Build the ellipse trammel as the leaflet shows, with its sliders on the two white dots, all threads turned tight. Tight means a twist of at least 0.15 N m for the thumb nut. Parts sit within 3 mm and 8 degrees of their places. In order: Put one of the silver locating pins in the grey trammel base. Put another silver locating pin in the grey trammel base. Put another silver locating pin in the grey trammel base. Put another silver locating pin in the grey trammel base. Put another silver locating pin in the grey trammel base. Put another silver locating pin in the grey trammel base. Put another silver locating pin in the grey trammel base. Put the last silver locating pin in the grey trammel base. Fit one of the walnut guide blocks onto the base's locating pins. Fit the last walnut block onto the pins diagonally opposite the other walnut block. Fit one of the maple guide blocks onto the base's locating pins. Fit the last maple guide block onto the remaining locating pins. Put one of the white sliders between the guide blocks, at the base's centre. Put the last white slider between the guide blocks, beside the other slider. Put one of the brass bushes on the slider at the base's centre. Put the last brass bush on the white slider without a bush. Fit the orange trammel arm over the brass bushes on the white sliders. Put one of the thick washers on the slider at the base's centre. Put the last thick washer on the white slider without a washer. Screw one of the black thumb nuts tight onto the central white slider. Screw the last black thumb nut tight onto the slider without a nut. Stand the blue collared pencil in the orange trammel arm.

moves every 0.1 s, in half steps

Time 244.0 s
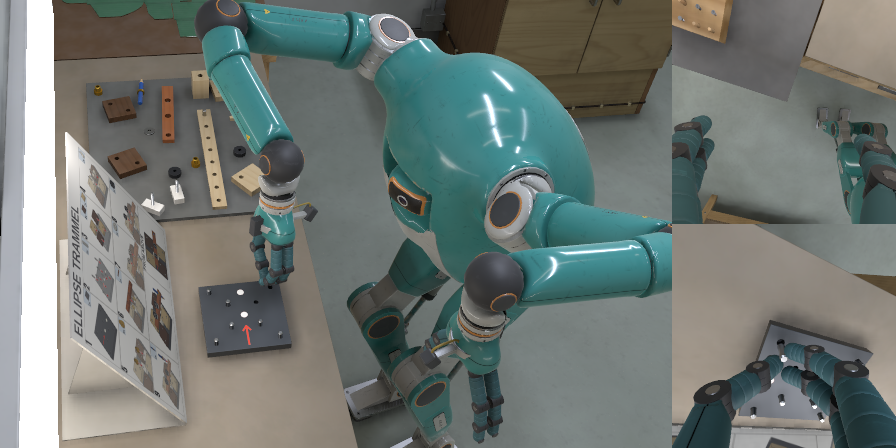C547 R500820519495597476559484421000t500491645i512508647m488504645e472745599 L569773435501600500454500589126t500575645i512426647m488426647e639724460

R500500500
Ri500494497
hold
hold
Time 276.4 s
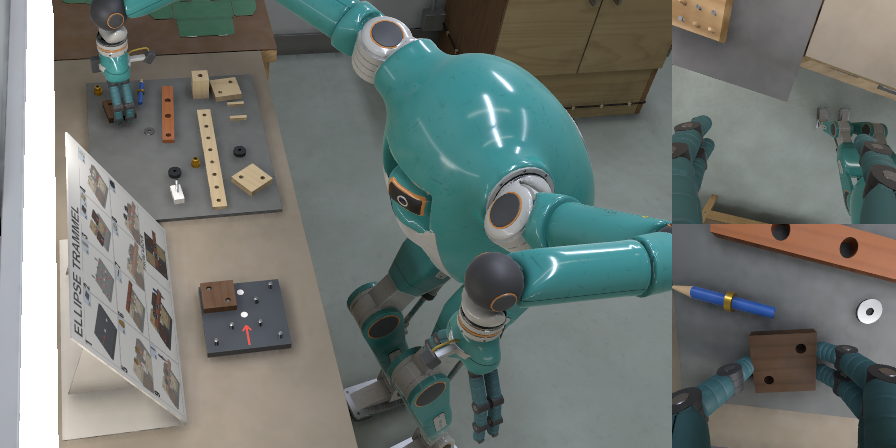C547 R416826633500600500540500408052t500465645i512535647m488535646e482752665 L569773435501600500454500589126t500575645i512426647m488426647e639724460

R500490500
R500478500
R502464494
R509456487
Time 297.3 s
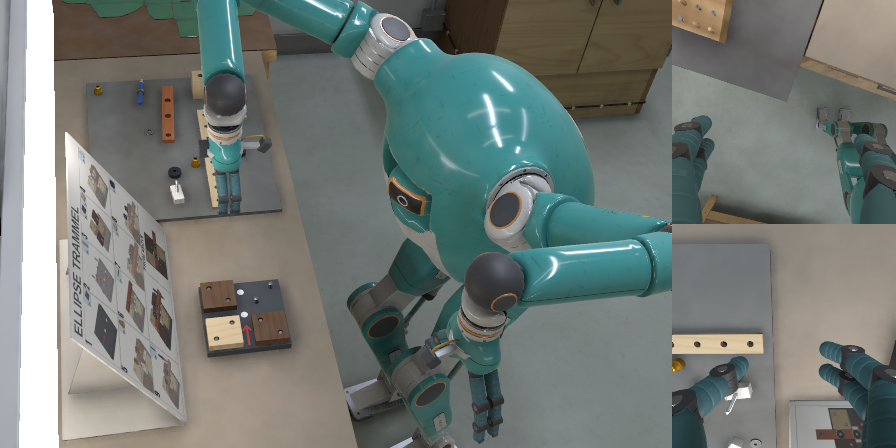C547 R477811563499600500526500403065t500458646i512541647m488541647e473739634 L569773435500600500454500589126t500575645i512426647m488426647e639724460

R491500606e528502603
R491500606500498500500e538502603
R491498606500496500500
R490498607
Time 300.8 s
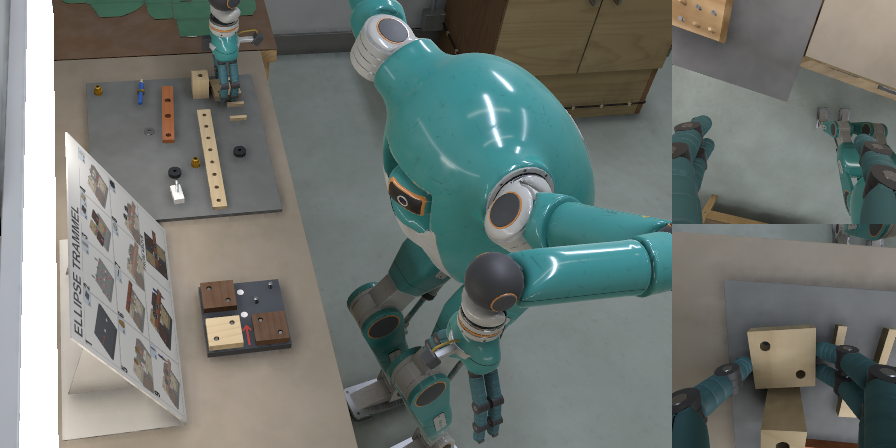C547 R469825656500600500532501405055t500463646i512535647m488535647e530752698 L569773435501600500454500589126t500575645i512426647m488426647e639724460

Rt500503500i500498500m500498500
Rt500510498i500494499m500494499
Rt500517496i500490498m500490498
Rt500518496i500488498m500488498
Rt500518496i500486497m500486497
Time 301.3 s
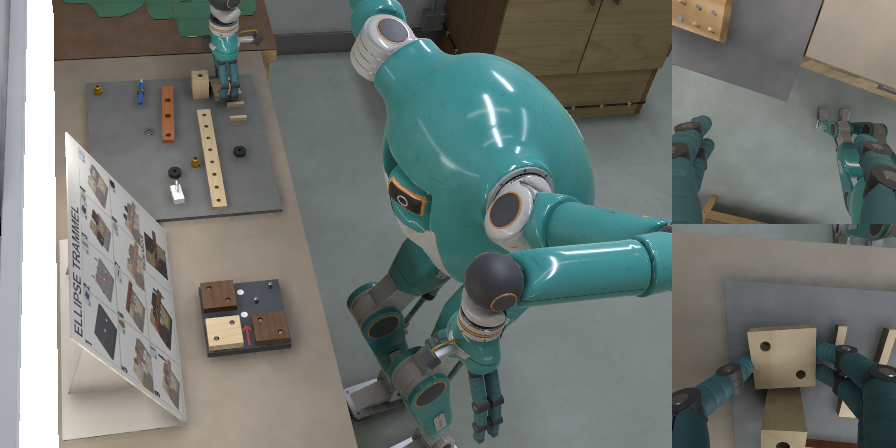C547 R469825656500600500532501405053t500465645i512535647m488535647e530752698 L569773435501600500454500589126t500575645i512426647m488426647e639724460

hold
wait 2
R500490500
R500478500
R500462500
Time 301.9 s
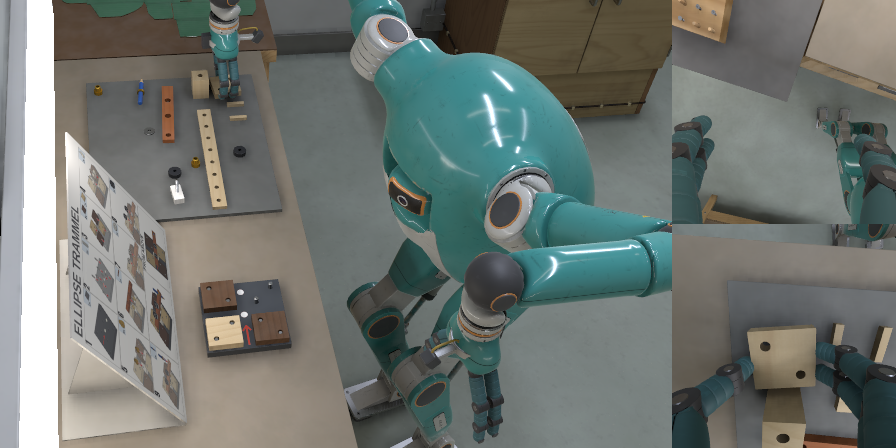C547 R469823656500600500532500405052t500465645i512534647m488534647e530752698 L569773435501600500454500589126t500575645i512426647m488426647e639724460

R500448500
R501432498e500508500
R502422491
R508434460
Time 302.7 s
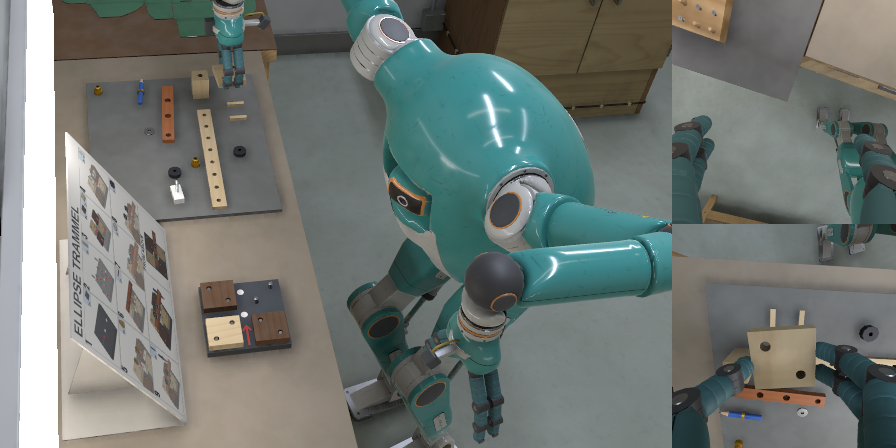C547 R472802636500600501531501405052t500465645i512534647m488534647e520749694 L569773435501600500454500589126t500575645i512426647m488426647e639724460

R522506398
R520506396500502500500
R520506396500502500500
R520506396497504500500
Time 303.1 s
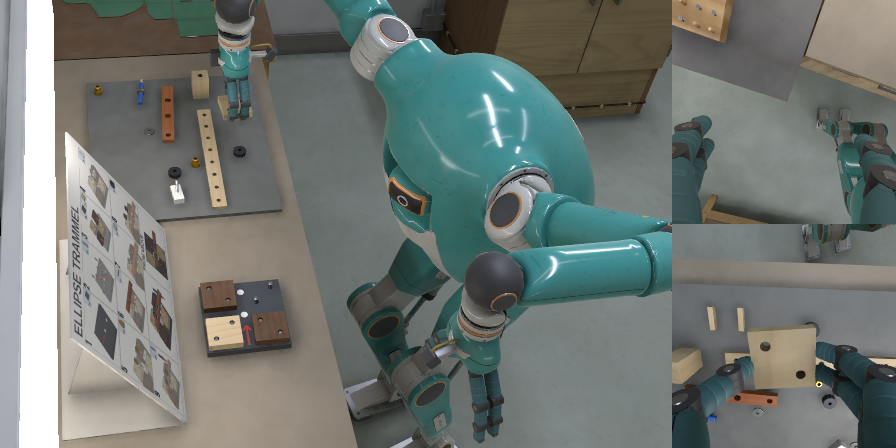C547 R477803616500600501530501404052t500465645i512534647m488534647e502745683 L569773435501600500454500589126t500575645i512426647m488426647e639724460

R520506396e425478425
R522506398498502499500
R520504396500502500500
R520506396498504499500
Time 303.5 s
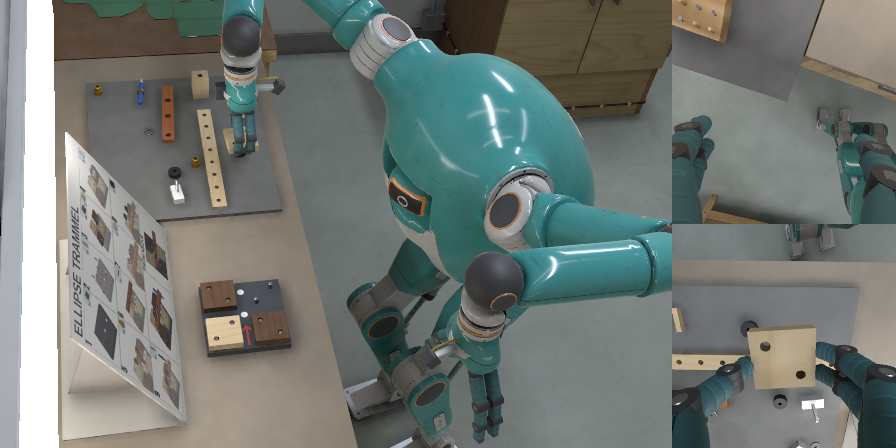C547 R482805590500600501527501404052t500465645i512534647m488534647e485740664 L569773435501600500454500589126t500575645i512426647m488426647e639724460

R520506396
R520506396497502500500
R520504396499502502500e466484392
R522504398499502502500
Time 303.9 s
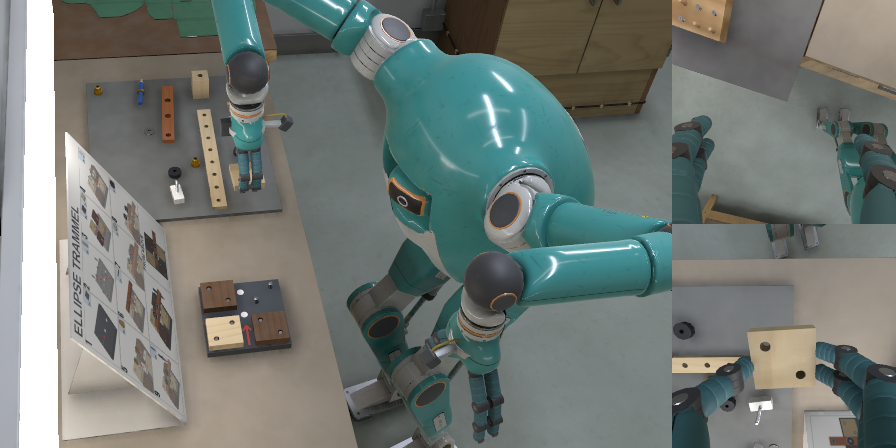C547 R486806567500600500525500403052t500465645i512534647m488534647e475737640 L569773435501600500454500589126t500575645i512426647m488426647e639724460

R522504398497502500500
R520506396498504499500
R520506396e499502391
R520506396e509500392
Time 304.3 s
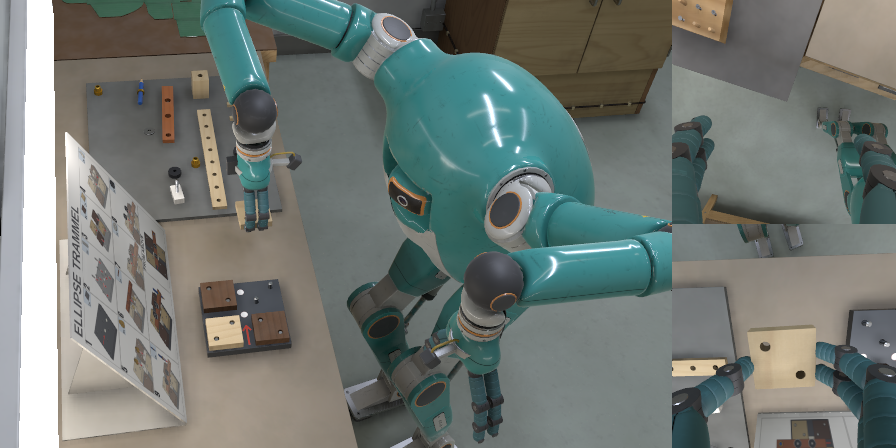C547 R491807544500600500523500403052t500465645i512534647m488534647e472737615 L569773435501600500454500589126t500575645i512426647m488426647e639724460

R522506398497502500500e514504401
R521512402497504500500e518510405
R519518411e520518412
R514530428e517522431
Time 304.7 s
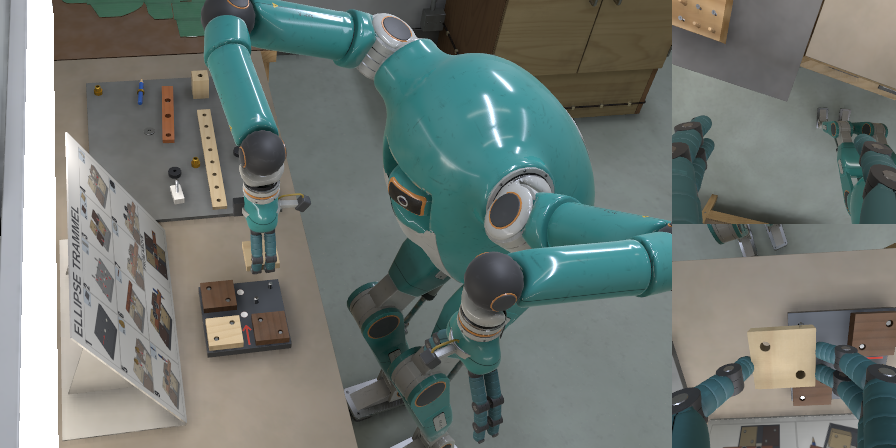C547 R496810522500600500521500402052t500465645i512534647m488534647e476739594 L569773435501600500454500589126t500575645i512426647m488426647e639724460

R510540451499502502500
R504540477
R501532493
R500518500
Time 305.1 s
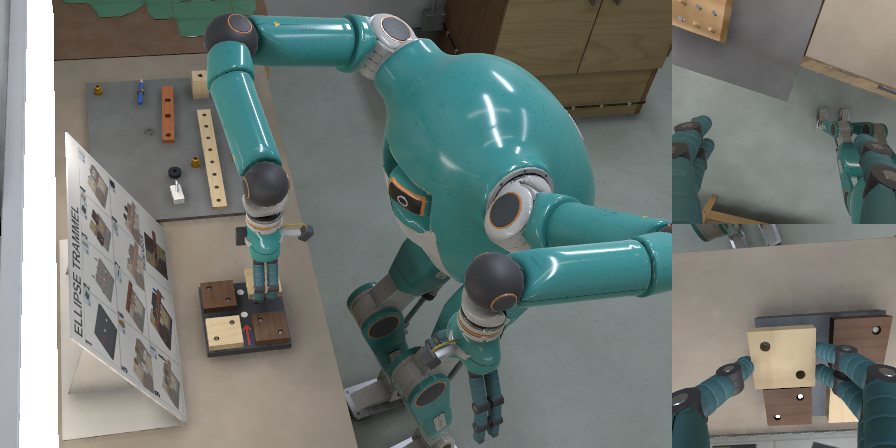C547 R497818515500600500520500402052t500465645i512534647m488534647e478744586 L569773435501600500454500589126t500575645i512426647m488426647e639724460

R500506500498500499500
hold
hold
hold
R503502500
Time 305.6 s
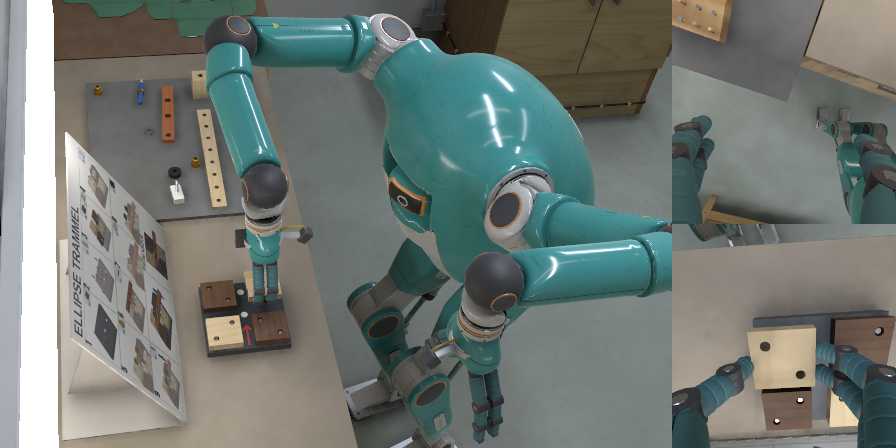C547 R497819515500600499520499402052t500465645i512534647m488534647e477744587 L569773435501600500454500589126t500575645i512426647m488426647e639724460

R503504500
R501504498
hold
hold
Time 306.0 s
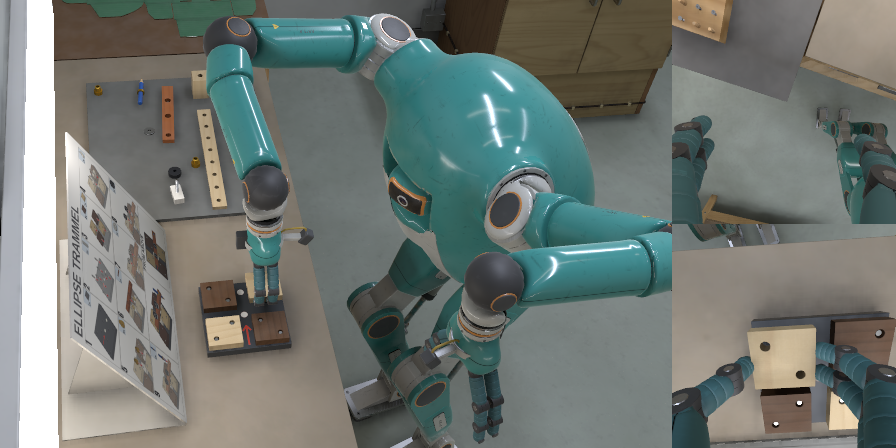C547 R497820515500600499520499402052t500465645i512534647m488534647e477745586 L569773435501600500454500589126t500575645i512426647m488426647e639724460

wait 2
R500502500
R500504500
R502506501
R500506500
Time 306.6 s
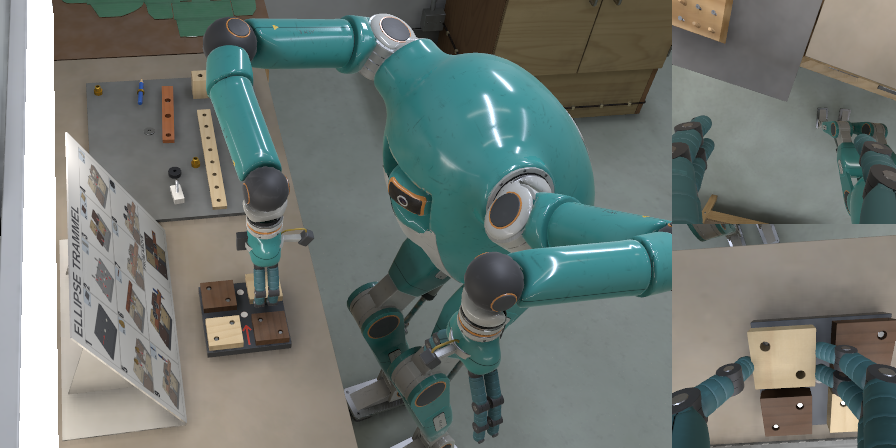C547 R497821515500600499520499402052t500465645i512534647m488534647e477745586 L569773435501600500454500589126t500575645i512426647m488426647e639724460

R500506500
R500506500
hold
hold
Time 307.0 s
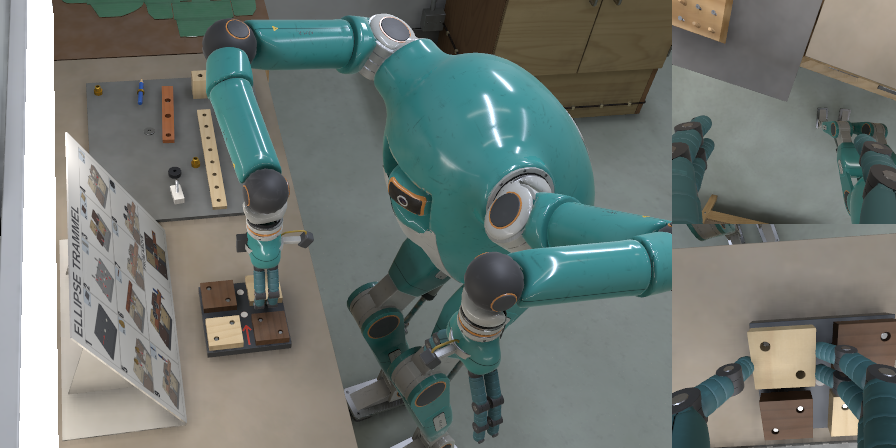C547 R497822515500600499520499402052t500465645i512534647m488534647e477746586 L569773435501600500454500589126t500575645i512426647m488426647e639724460

hold
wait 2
R500504500
R500508500
R500510500
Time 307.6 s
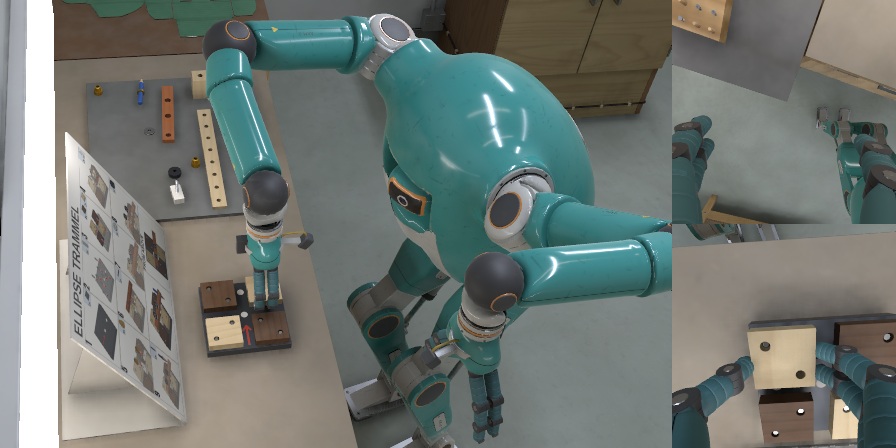C547 R497823515500600499520499402052t500465645i512534647m488534647e477746586 L569773435501600500454500589126t500575645i512426647m488426647e639724460

R500510500t500513498i500489498m500490498
Rt500504500i500496500m500496500
Rt500499500i500501500m500501500
Rt500498500i500502500m500502500
Rt500497500i500503500m500503500
Rt500497500i500504500m500504500
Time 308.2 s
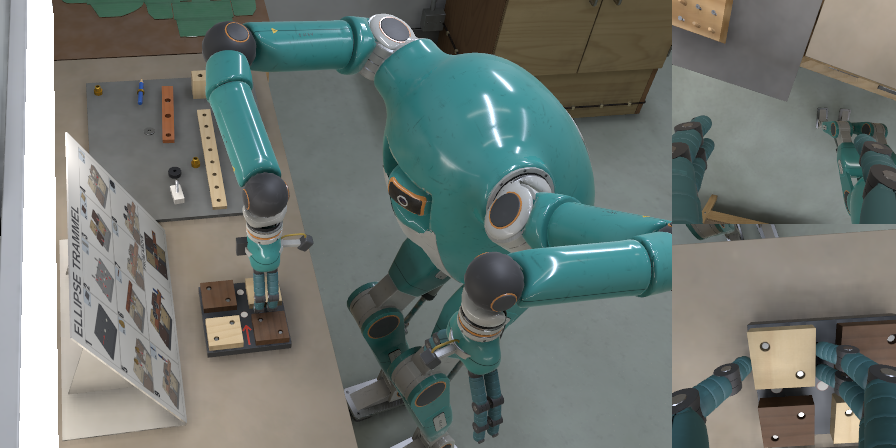C547 R497824515500600499520499402057t500462645i512536647m488537647e477747586 L569773435501600500454500589126t500575645i512426647m488426647e639724460

Rt500497500
hold
hold
hold
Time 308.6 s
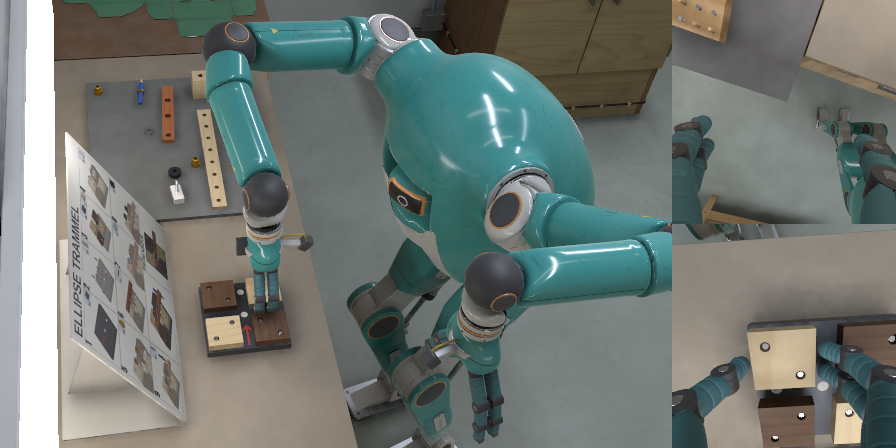C547 R497824515500600499520499402063t500459645i512539647m488539647e477747586 L569773435501600500454500589126t500575645i512426647m488426647e639724460

R500484500t500504500i500496500m500496500
R499466502t500512500i500488500m500488500
R490454512t500512500i500488500m500488500e500468521
R478452529t500512500i500488500m500488500
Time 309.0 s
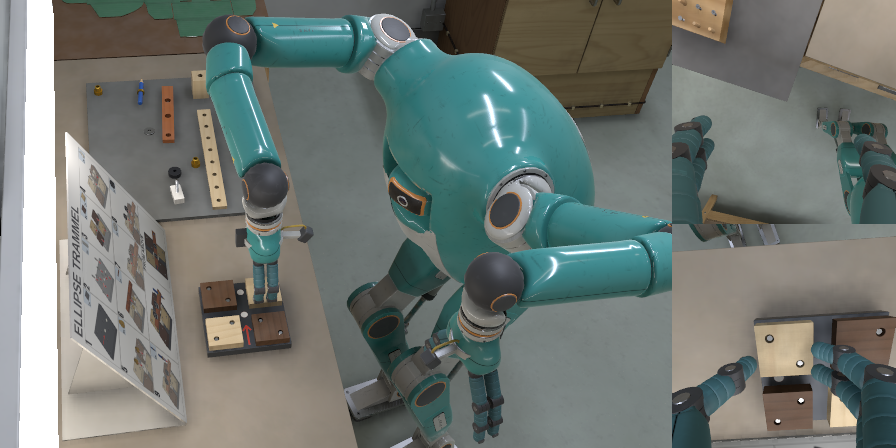C547 R496817516500600499520499402045t500468646i512531647m488531647e477743588 L569773435501600500454500589126t500575645i512426647m488426647e639724460

R464456548t500512500i500487500m500488500
R450466565t500512500i500487500m500487500
R442478574t500503499i500497499m500497499
R438484579503500500500t500508498i500494498m500493498e485488582
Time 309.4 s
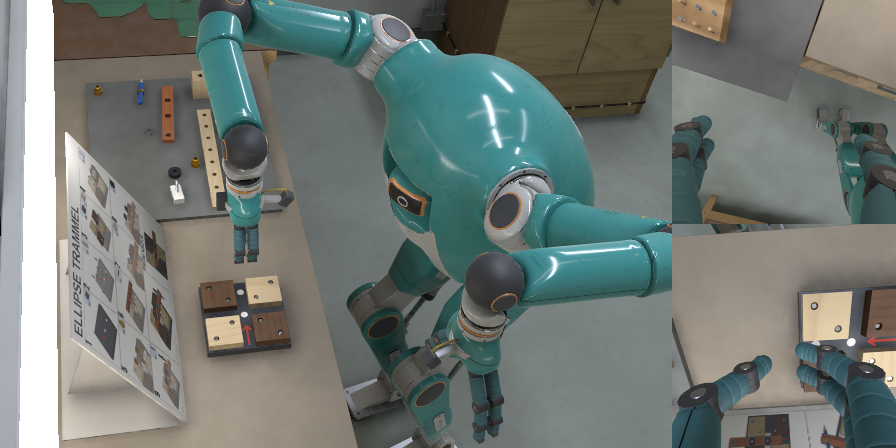C547 R486810529500600499520499402021t500480645i512518647m488519647e473740603 L569773435501600500454500589126t500575645i512426647m488426647e639724460

R438484579t500502499i500498499m500498499
R439484577t500508498i500493499m500493499
R438488579t500511496i500491497m500491497
R438486579t500500501i500500501m500499501
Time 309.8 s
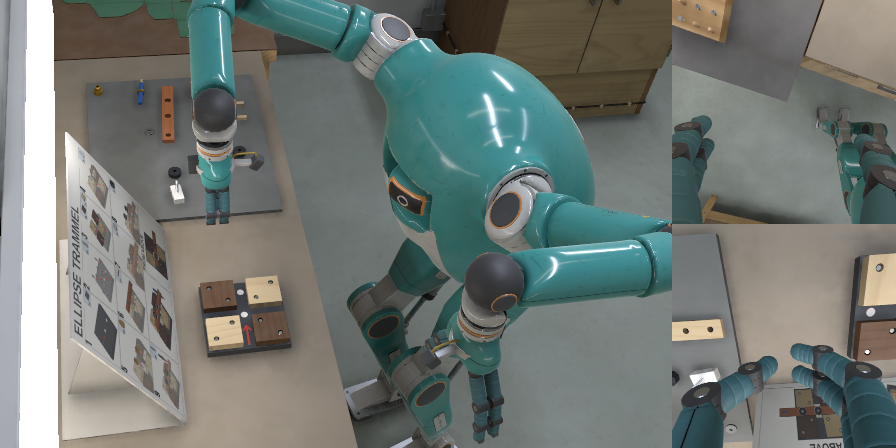C547 R472806547500600499520499402008t500488643i512512645m488513645e471739622 L569773435501600500454500589126t500575645i512426647m488426647e639724460

R438486579502500501500t500500501i500500501m500500501e507496575
R438488579t500494503i500504502m500504502e511496570
R441492575e511504564
R444500571e510508556
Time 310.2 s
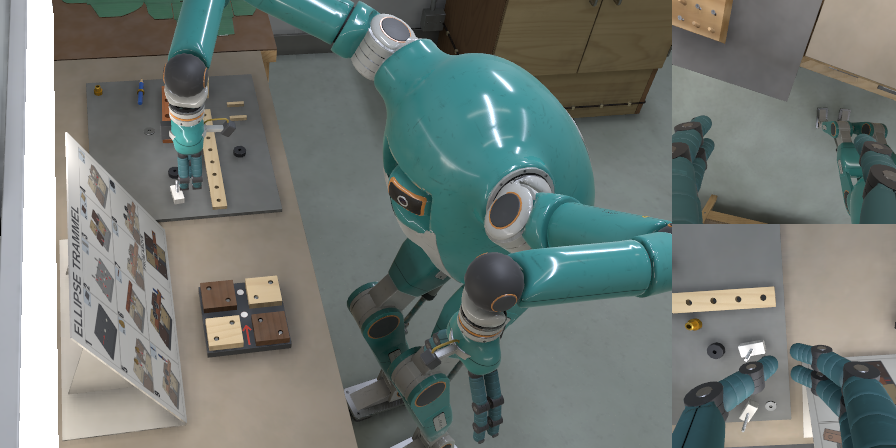C547 R459804564500600500520500402011t500485645i512514646m488514646e473739638 L569773435501600500454500589126t500575645i512426647m488426647e639724460

R455516556
R469532539
R483534520
R495530506
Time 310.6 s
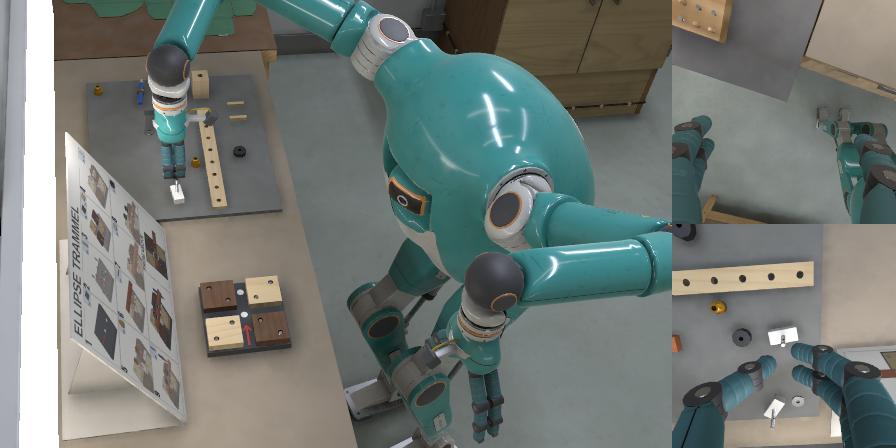C547 R452809574500600500520500402013t500484645i512515646m488515646e474742645 L569773435501600500454500589126t500575645i512426647m488426647e639724460

R500518500
hold
hold
R500500500
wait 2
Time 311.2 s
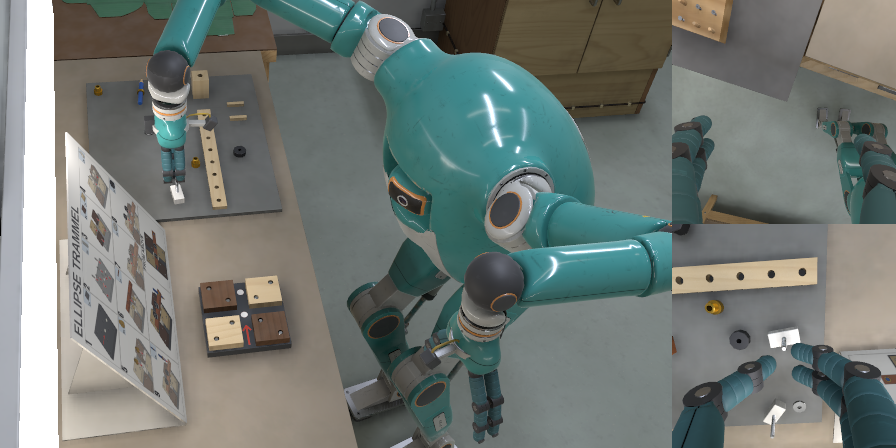C547 R452812574500600500520500402013t500484645i512515646m488515646e474743645 L569773435501600500454500589126t500575645i512426647m488426647e639724460

R500510500
R500522500
R500530500
R500532500
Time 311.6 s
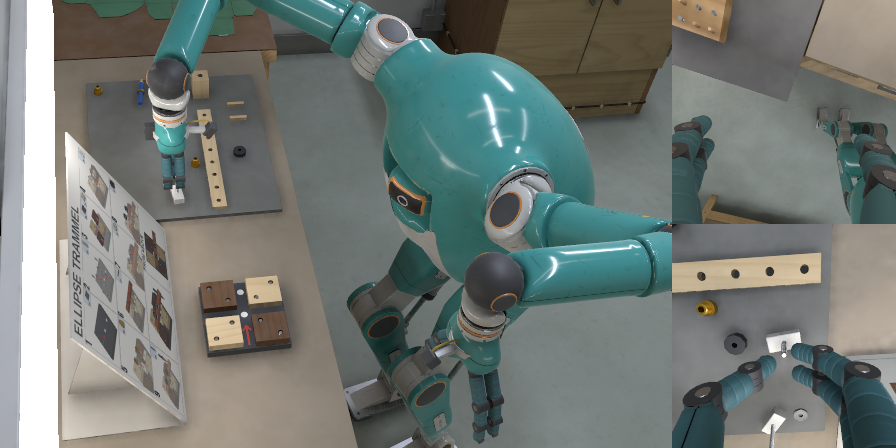C547 R452817574500600500520500402013t500484645i512515646m488515646e473745644 L569773435501600500454500589126t500575645i512426647m488426647e639724460

R500528500
R500518500
R500510500
hold
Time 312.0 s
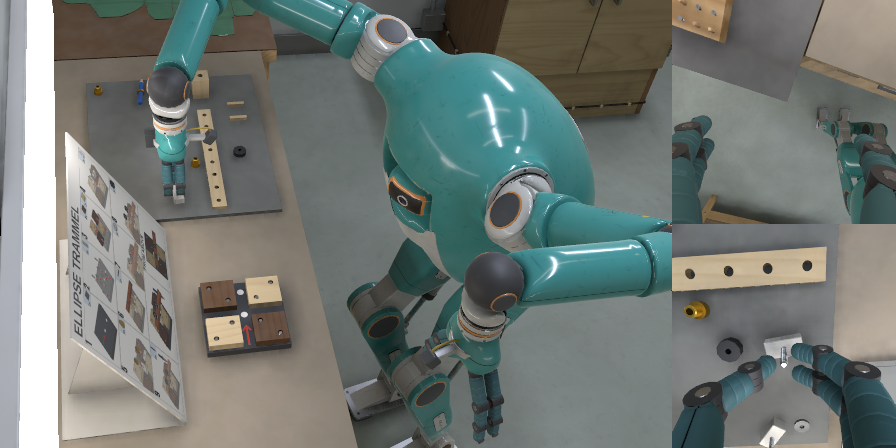C547 R452820574500600500520500402013t500484645i512515646m488515646e473747644 L569773435501600500454500589126t500575645i512426647m488426647e639724460

R500500500
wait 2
Rt500504500i500496500m500496500
hold
Rt500504500i500496500m500496500
Rt500504500i500496500m500496500
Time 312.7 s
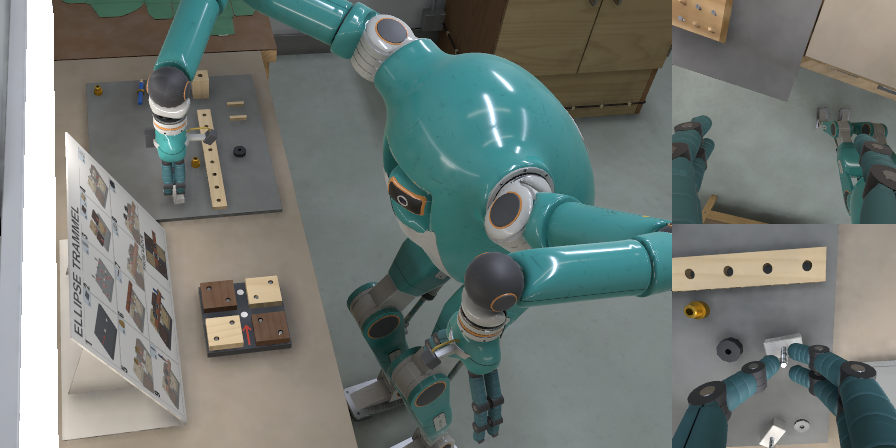C547 R452820574500600500520500402006t500488645i512511646m488511646e473747644 L569773435501600500454500589126t500575645i512426647m488426647e639724460

Rt500504500i500496500m500496500
Rt500504500i500496500m500496500
Rt500504500i500495500m500496500
Rt500501500i500499500m500499500
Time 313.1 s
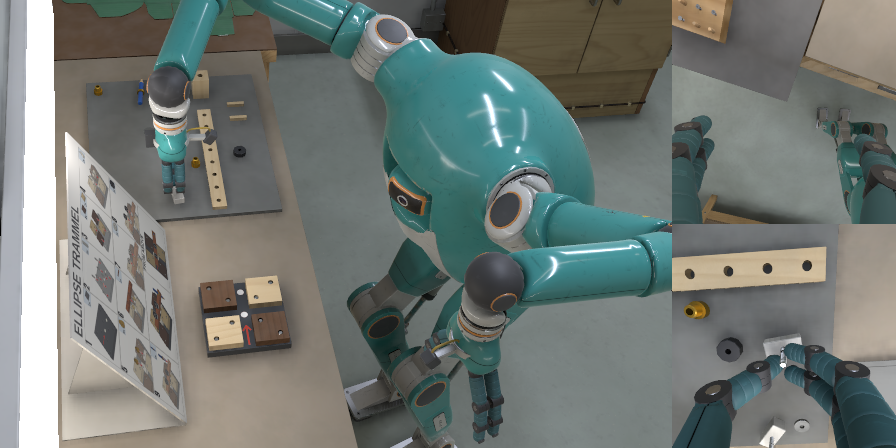C547 R452820574500600500520500402000t500491646i512508647m488507646e473747644 L569773435501600500454500589126t500575645i512426647m488426647e639724460

Rt500504498i500497498m500498499
Rt500507496i500495497m500497498
Ri500494497m500496498
Rt500507497i500493497m500496498
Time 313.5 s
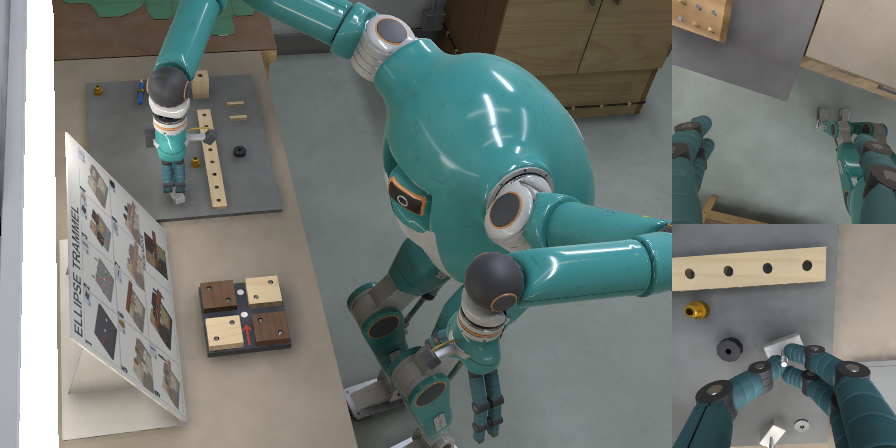C547 R452820574500600500520500402000t500494644i512508646m488504645e473747644 L569773435501600500454500589126t500575645i512426647m488426647e639724460

Rt500506498i500492497
hold
hold
hold
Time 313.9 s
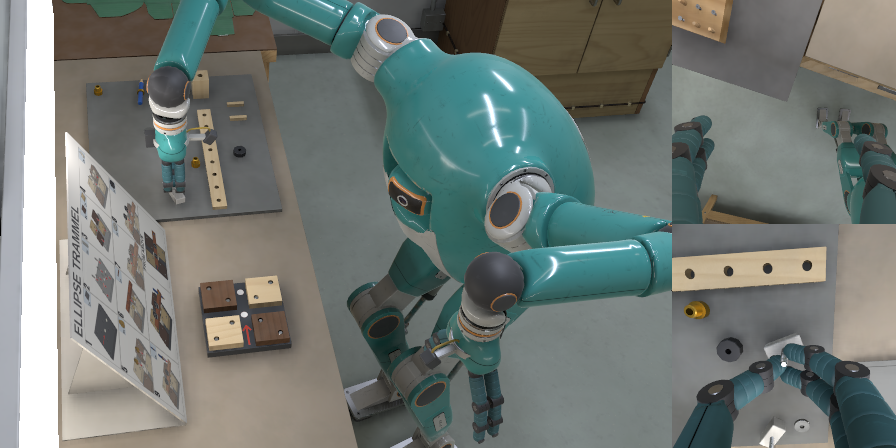C547 R452820574500600500520500402000t500494645i512508646m488504645e473747644 L569773435501600500454500589126t500575645i512426647m488426647e639724460

hold
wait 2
R500496500
R500492500
R500488500
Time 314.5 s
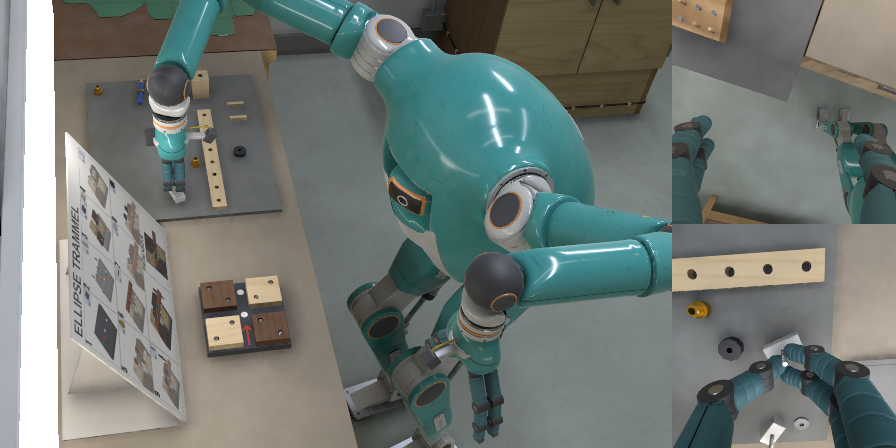C547 R452819574500600500520500402000t500494645i512508646m488504645e473746644 L569773435501600500454500589126t500575645i512426647m488426647e639724460

R500488500
R500492500
hold
hold
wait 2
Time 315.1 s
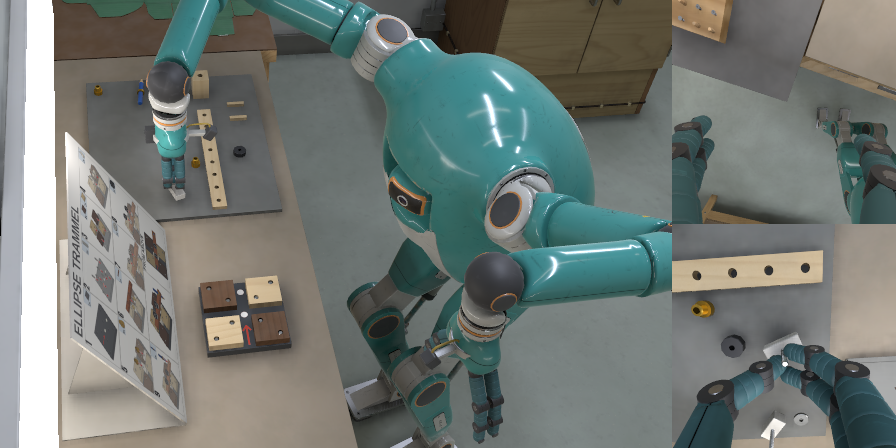C547 R452817574500600500520500402000t500494645i512508646m488504645e473746644 L569773435501600500454500589126t500575645i512426647m488426647e639724460

R500490500
R500480500e504484498
R502466494501494498500
R507456485502486494500
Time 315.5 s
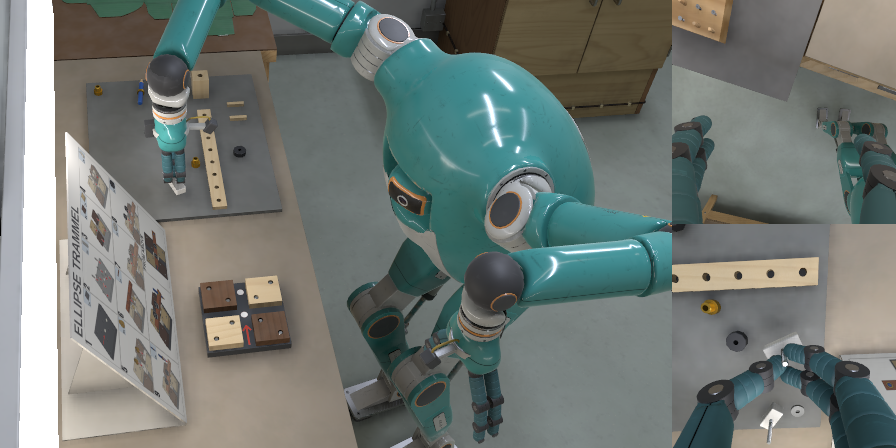C547 R452812573501600501523501403000t500494645i512508646m488504645e474743644 L569773435501600500454500589126t500575645i512426647m488426647e639724460

R518458463504478493500
R531468442505470491500
R537480429508468491500
R540490423508468491500
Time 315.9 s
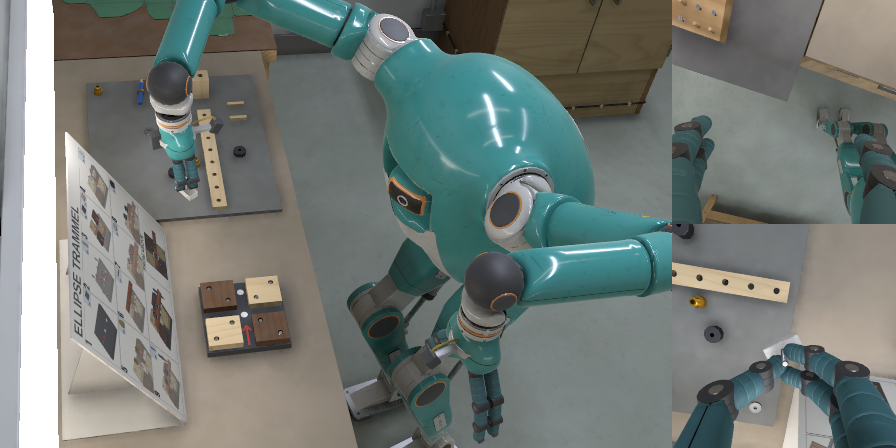C547 R459806560507600506544503410000t500494645i512508646m488504645e471742632 L569773435501600500454500589126t500575645i512426647m488426647e639724460

R539494420508466491500e494498408
R541496422508466491500e501496403
R542498420508466494500e507498403
R542498420508466494500
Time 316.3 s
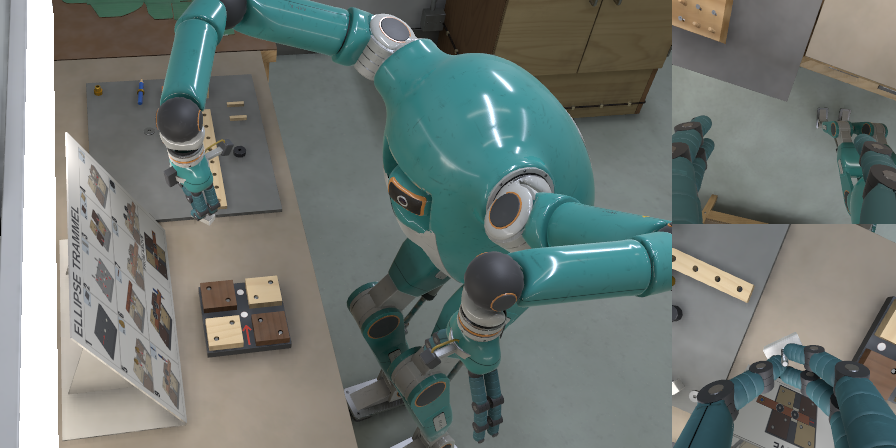C547 R468805542510598515566505425000t500494645i512508646m488504645e471742611 L569772435501600500454500589126t500575645i512426647m488426647e639724460

R539498420508466494500
R541500422511466493500
R542498420511466496500
R542498420511466496500e549508394
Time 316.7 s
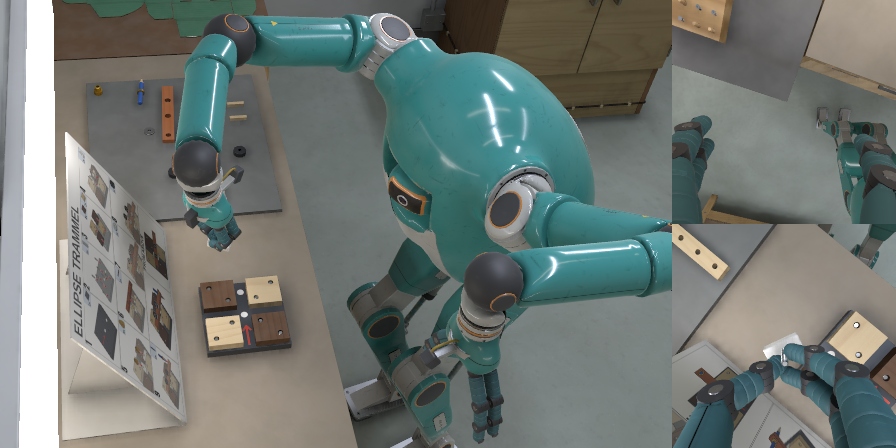C547 R477805525509596526584507445000t500494645i512508646m488504645e477744588 L569773435501600500454500589126t500575645i512426647m488426647e639724460

R542498420511466496500e559512395
R542500420510466498500e570514397
R541506422510468498500
R537512426508470499500
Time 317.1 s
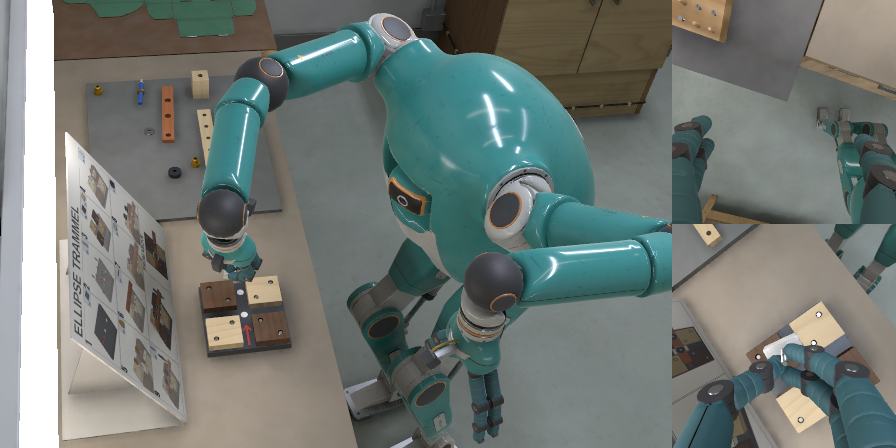C547 R486805508504593535595508469000t500494645i512508646m488504645e492748564 L569773435501600500454500589126t500575645i512426647m488426647e639724460

R532524441508472499500
R524536457509474502500t500505498i500491496
R512538476506484502500
R503532490502492501500
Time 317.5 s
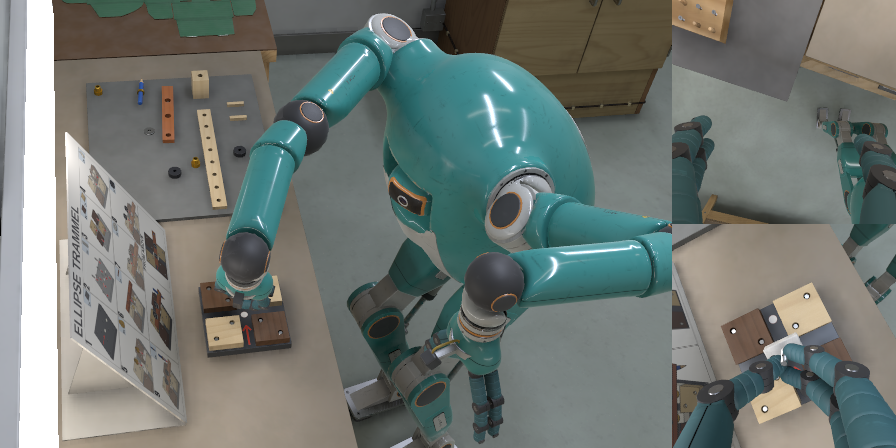C547 R491812500498591541598510484000t500494645i512508646m488504645e510757549 L569773435501600500454500589126t500575645i512426647m488426647e639724460

R498520499
hold
hold
hold
hold
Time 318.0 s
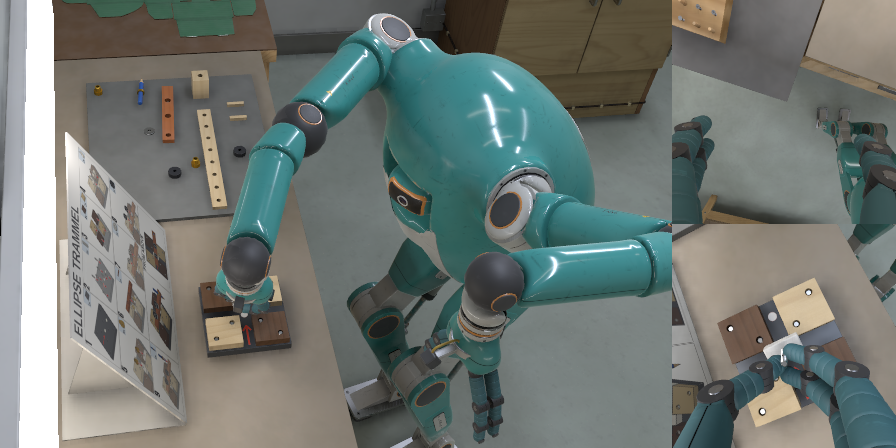C547 R490814500497592540598510485000t500494645i512508646m488504645e509759549 L569773435501600500454500589126t500575645i512426647m488426647e639724460

R498500499
hold
hold
R500506500496502499500
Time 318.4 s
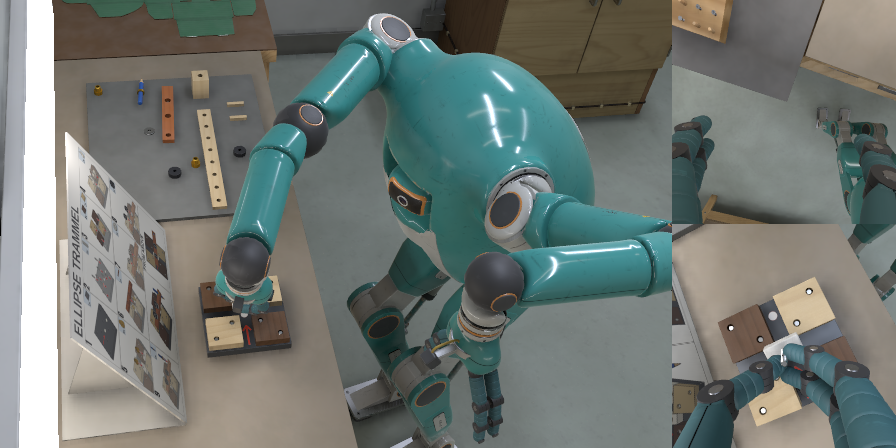C547 R490814500497592540598510485000t500494645i512508646m488504645e510759549 L569773435501600500454500589126t500575645i512426647m488426647e639724460

R500510500491504498500
R499508502
R500508500
R503506497
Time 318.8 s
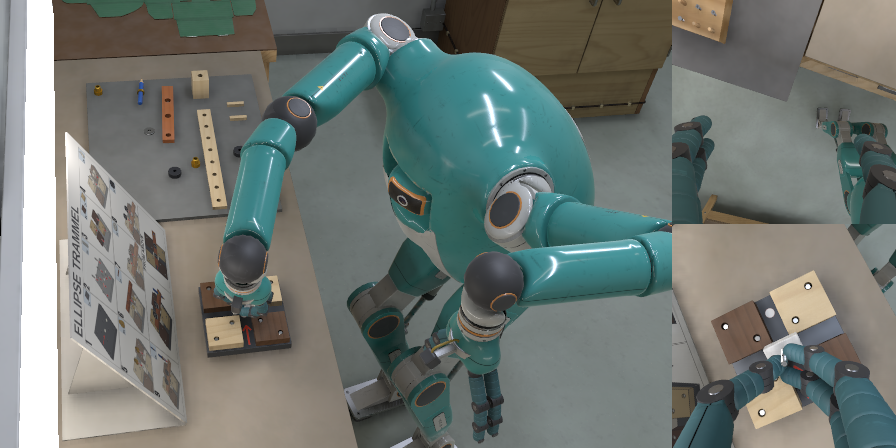C547 R490816500499593537598508483000t500494645i512508646m488504645e505758552 L569773435501600500454500589126t500575645i512426647m488426647e639724460

R501502496
R501500496497500500500
R500500497496500499500
R499500502487500497500
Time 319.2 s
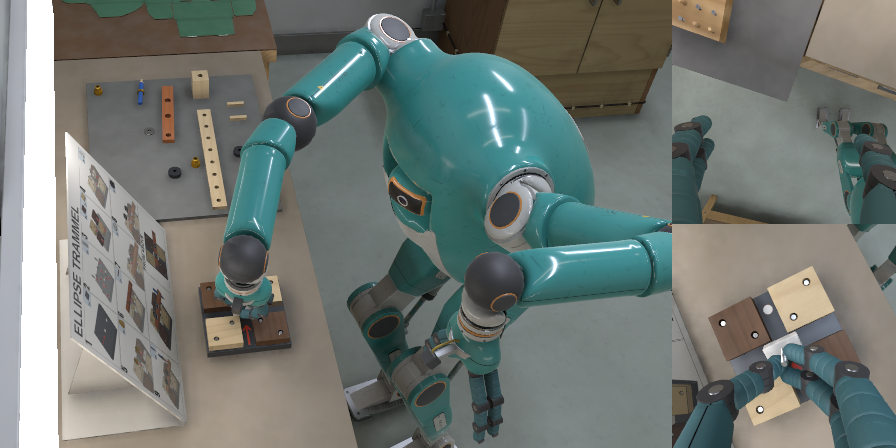C547 R491816499499594534598507483000t500494645i512508646m488504645e505758552 L569773435501600500454500589126t500575645i512426647m488426647e639724460

R496500507477500496500e428468557
R497500513473500495500e424466567
R500502513474500493500
R500500506484500494500
